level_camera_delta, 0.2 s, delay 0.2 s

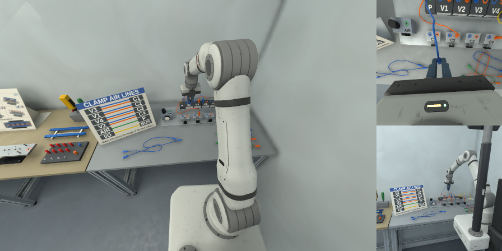R 12 512 646, -3 99 13, 97 0 23, 11. Base. Camera 755, 0 76 65, 100 0 0

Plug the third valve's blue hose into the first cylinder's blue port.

R457549541533495509489 B500500500
